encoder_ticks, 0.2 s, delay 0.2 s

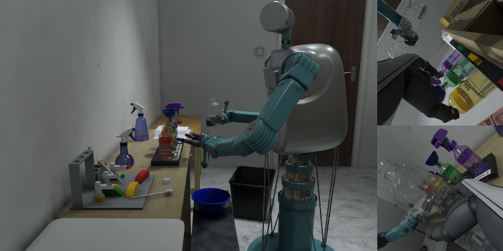R joints -5 21 18 100 111 -78 13, 371 -221 884, -20 98 7, 96 21 -18, 40, tips 15 16 123, 21 75 125, 4 67 128. L joints 45 33 -81 93 -117 -24 67, 524 -2 854, 94 -32 11, 32 95 1, 51, tips 15 -2 124, 15 -91 125, 6 -44 74. Torso joints 268. Base. Camera 401 1464 1225, 7 -98 -21, -100 -7 -2
1995,2290,2254,3182,3310,1157,2200,40,15,16,123,21,75,125,4,67,128,2564,2425,1132,3106,716,1778,2810,51,15,-2,124,15,-91,125,6,-44,74,268,0,0,2048

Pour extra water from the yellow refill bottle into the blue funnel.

2042,2269,2237,2978,3344,1049,1963,25,17,40,119,20,66,124,5,47,121,2572,2433,1119,3104,709,1769,2831,51,16,-2,124,15,-91,125,6,-44,74,268,0,0,2048
